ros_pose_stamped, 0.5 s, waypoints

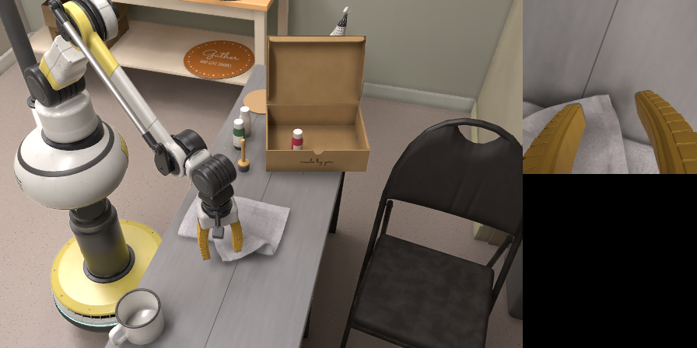R 239 -594 50, 0 -1 -100, -98 21 0, 59. Camera -33 -1304 1054, 34 63 -70, 88 -48 0
pose: {position: {x: 0.2393, y: -0.5940, z: 0.0504}, orientation: {x: 0.630, y: -0.777, z: 0.001, w: 0.003}}
gripper: {position: 0.0586}

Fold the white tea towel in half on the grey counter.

pose: {position: {x: 0.2480, y: -0.5799, z: 0.0071}, orientation: {x: 0.674, y: -0.738, z: 0.001, w: 0.000}}
gripper: {position: 0.0458}
